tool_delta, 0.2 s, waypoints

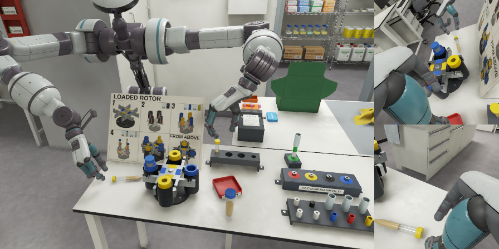R -347 647 775, 47 88 3, 8 -1 -100, 18, tips 22 31 153, 23 85 155, 9 54 93. L 116 473 787, 1 100 -1, 94 -1 33, 50, tips 22 -23 153, 30 -93 154, 5 -93 155. Base. Camera 698, -1 50 87, 100 3 0

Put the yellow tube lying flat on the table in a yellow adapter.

R503499513500500500501t500500500i500500500m500500501 L500500500500500500501t500501500m500500500 B500500500
